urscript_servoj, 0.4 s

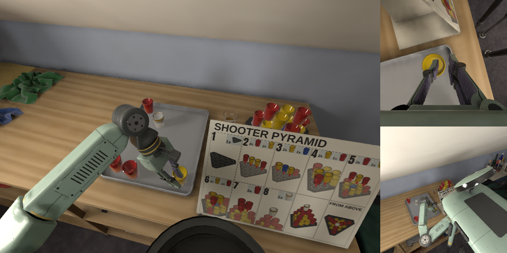R joints -106 76 82 135 70 96 74, 471 113 63, -7 -42 -91, -96 27 -5, 22. Torso joints 617. Base. Head 12 48. Camera 233 16 585, 66 14 -74, 21 -98 0
servoj([-1.8449, 1.3352, 1.4387, 2.3564, 1.2295, 1.6781, 1.2919])
rq_move(208)
set_torso([0.617])
set_base([0.000, 0.000, 0.0000])
set_head([0.2097, 0.8362])

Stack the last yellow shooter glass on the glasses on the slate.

rq_move(255)
